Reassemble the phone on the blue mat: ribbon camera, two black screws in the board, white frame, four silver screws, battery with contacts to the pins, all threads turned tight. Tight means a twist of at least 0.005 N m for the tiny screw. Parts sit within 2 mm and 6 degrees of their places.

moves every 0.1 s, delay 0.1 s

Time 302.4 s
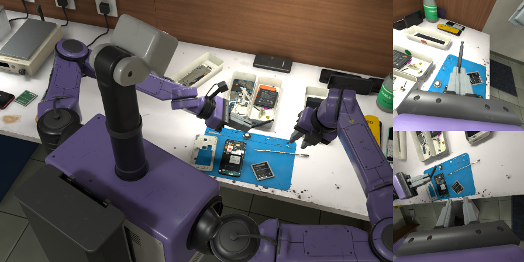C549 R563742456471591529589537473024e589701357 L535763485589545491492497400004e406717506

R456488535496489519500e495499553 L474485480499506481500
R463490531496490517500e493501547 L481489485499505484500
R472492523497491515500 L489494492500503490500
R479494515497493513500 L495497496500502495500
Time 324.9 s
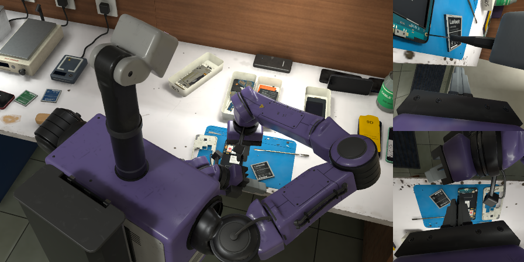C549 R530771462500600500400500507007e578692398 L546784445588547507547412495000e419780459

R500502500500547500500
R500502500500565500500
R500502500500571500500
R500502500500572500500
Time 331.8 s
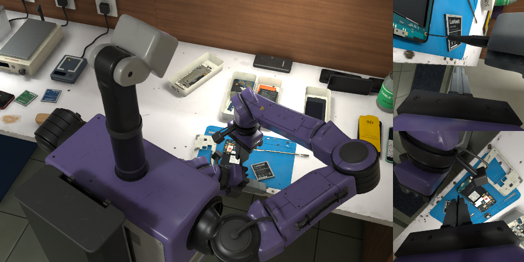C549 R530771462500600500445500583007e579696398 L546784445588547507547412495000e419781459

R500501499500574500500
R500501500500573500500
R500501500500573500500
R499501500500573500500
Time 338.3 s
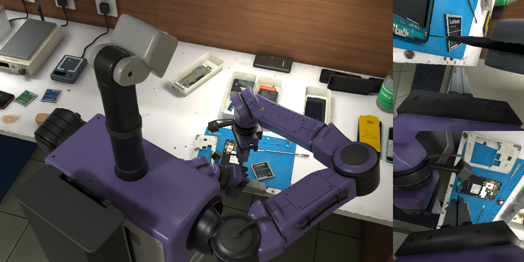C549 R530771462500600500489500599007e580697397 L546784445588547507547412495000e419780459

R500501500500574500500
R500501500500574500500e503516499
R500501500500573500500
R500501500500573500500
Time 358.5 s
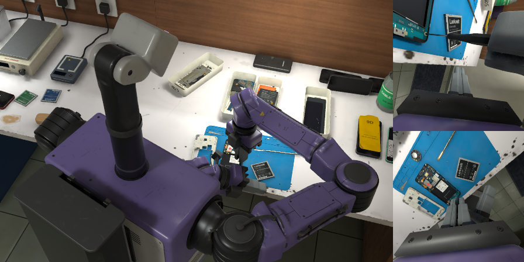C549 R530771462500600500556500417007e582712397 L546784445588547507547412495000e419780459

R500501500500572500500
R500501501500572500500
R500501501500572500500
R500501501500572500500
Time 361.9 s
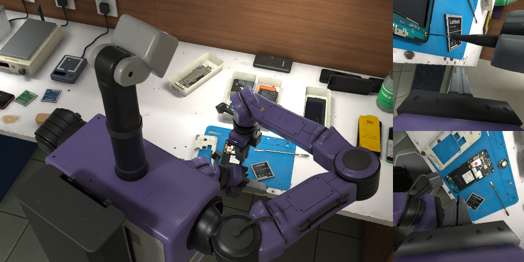C549 R530770462500600500548500588007e581700397 L546784445588547507547412495000e419781459

R500500500500432500500
R500500501500432500500e498493501
R500500500499431500500
R499500501499431500500
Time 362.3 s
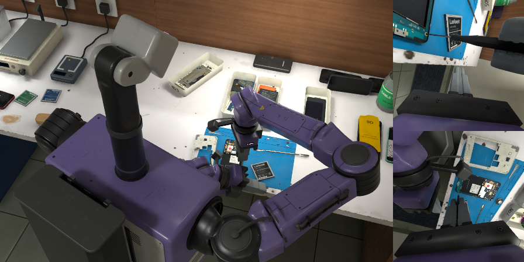C549 R530770462500600500468500595007e580697397 L546784445588547507547412495000e419781459

R499500500500431500500
R500501500500435500500
R500502500500454500500
R500503500500481500500
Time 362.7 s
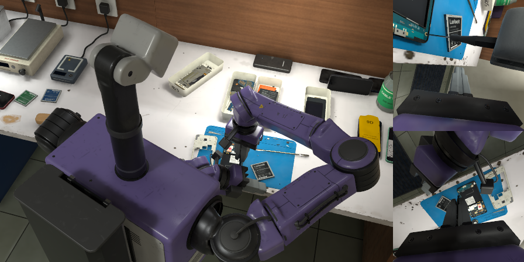C549 R530770463500600500408500540007e579694398 L546784445588547507547412495000e419780459

R500503500500518500500
R500502500500547500500e503511500
R500501500500566500500
R500501500500572500500
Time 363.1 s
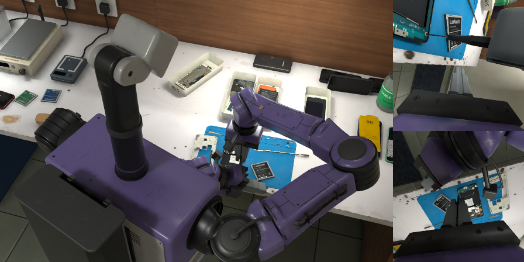C549 R530771463500600500410500544007e579694398 L546784445588547507547412495000e419780459

R500501499500573500500
R500501499500573500500
R500501499500573500500
R500501499500573500500
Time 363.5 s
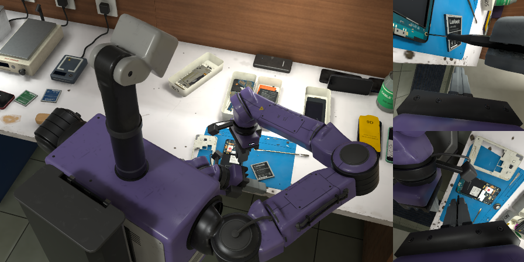C549 R530771462500600500476500597007e580698398 L546784445588547507547412495000e419780459

R500501499500573500500
R500501499500573500500e503516499
R500501500500573500500
R500501500500573500500
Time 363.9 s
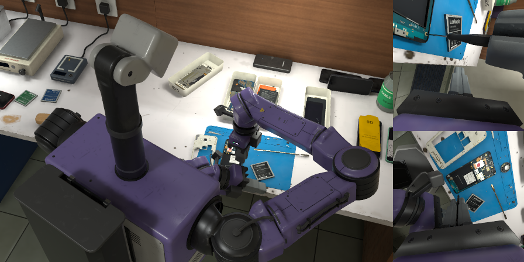C549 R530771462500600500560500580007e581702397 L546784445588547507547412495000e419780459

R500501500500573500500
R499501500500573500500
R499501500500573500500
R499502500500573500500
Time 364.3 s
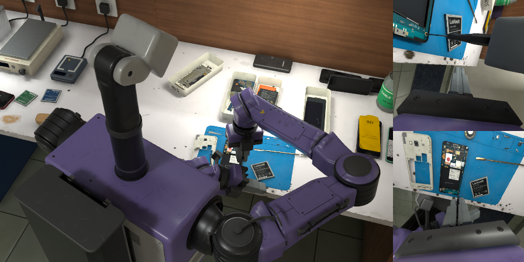C549 R530771462500600500600500504007e582707397 L546784445588547507547412495000e419780459

R500502500500573500500
R500502500500573500500e500520499
R500503500500573500500
R500503500500573500500
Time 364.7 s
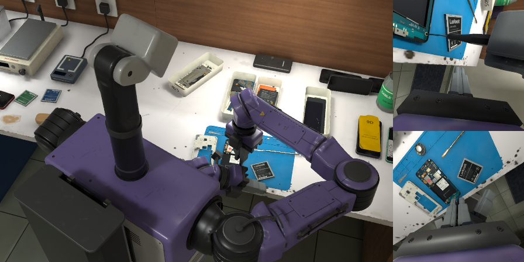C549 R530771462500600500566500425007e582711397 L546784445588547507547412495000e419780459

R500503501500573500500
R500503501500573500500
R500503501500573500500
R500503501500573500500
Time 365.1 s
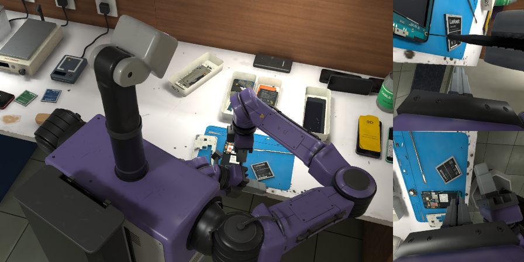C549 R530771462500600500484500401007e582718397 L546784445588547507547412495000e419781459

R500503501500573500500
R500503500500569501500
R500503500500548501500
R500503500500525501500
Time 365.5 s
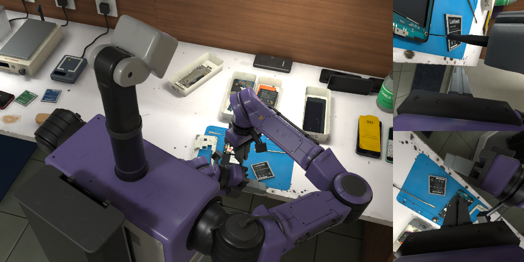C549 R530771463501600500414501449007e581724397 L546784445588547507547412495000e419781459

hold
hold
hold
R500500500
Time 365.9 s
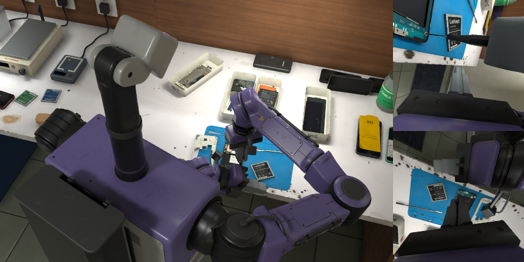C549 R530771463500600500405500470007e580726396 L546784445588547507547412495000e419781459

R500497500500498500500
R500496500500493500500
R500496500500485500500
R500497500500466500500
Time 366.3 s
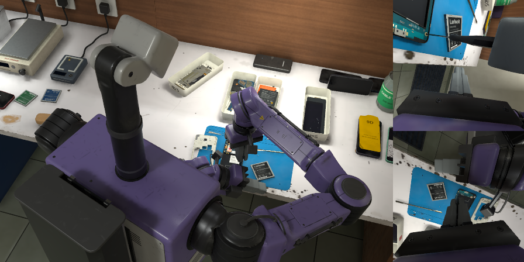C549 R530771463500600500406500466007e581725397 L546784445588547507547412495000e419781459

R500499500500447500500
R500499500500434500500
R499500500500430500500e502485500
R499500499500429500500
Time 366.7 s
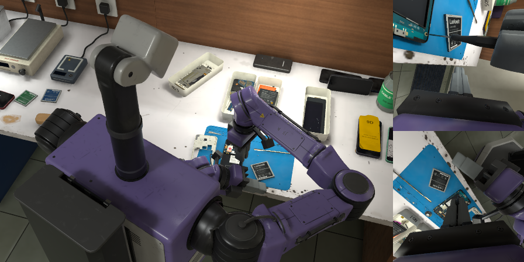C549 R530770463500600500444500417007e581720397 L546784445588547507547412495000e419781459

R499500499500429500500
R500499499500429500500
R500499500500429500500
R500500500500429500500
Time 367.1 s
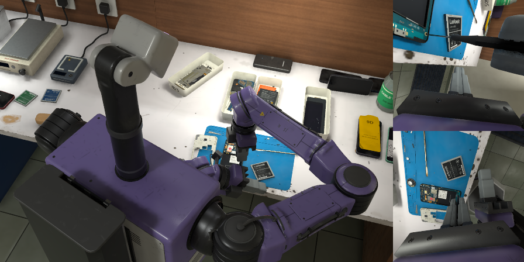C549 R530770462500600500526500404007e582715397 L546784445588547507547412495000e419781459

R500500500500429500500
R500500500500428500500
R500500500500428500500e500487499
R500500500500428500500
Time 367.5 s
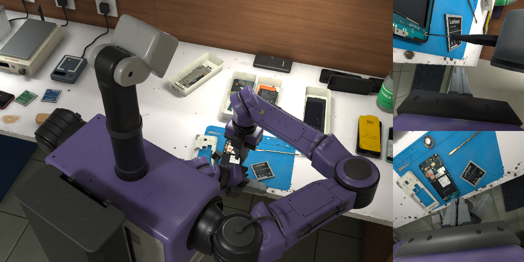C549 R530770462500600500591500458007e582709397 L546784445588547507547412495000e419781459

R501500500500429500500
R501500500500429500500
R501499500500429500500
R500499500500429500500e498490501
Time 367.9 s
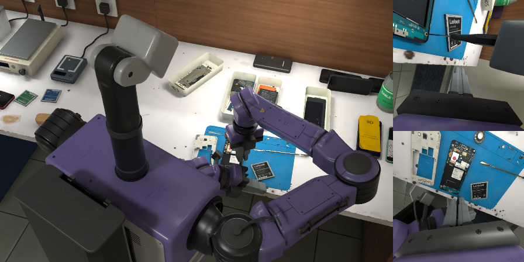C549 R530770462500600500591499542007e581704397 L546784445588547507547412495000e419781459

R500500500499429500500
R500500500499429500500
R500500500499429500500
R500499500500428501500
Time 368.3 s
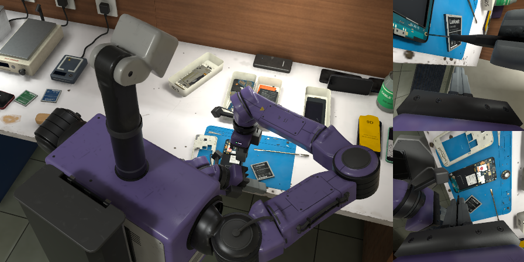C549 R530770462500600500527500596007e580700397 L546784445588547507547412495000e419780459

R500500500500428501500
R500500501500428500500
R500500500500429500500e497493502
R500500501500429500500
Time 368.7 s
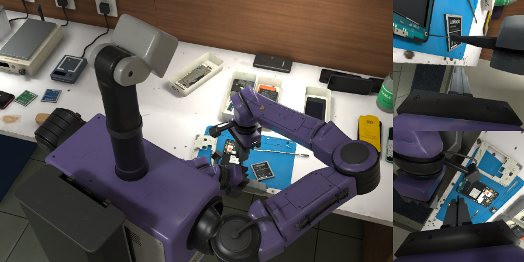C549 R530770462500600500444500583007e579696397 L546784445588547507547412495000e419780459

R500501500500433500500
R500502500500453500500
R500503500500480500500
R499503500500517500500
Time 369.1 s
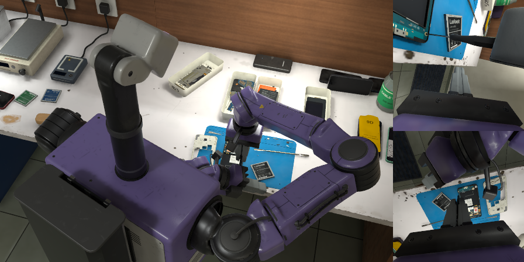C549 R530771463500600500403500526007e579694398 L546784445588547507547412495000e419780459

R500503500500547500500
R500501500500566500500e504511498
R500501499500572500500
R500501499500573500500
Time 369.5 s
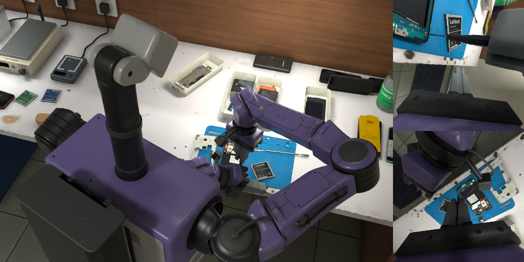C549 R530771463500600500431500572007e579695398 L546784445588547507547412495000e419780459

R500501499500573500500
R500501500500573500500
R500501500500573500500
R500501500500573500500e503513499
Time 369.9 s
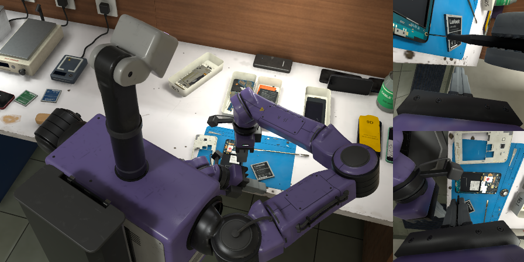C549 R530771462500600500512500599007e580699397 L546784445588547507547412495000e419781459

R500501499500573500500
R500501499500573500500
R500501499500573500500
R499501500500573500500e503516498
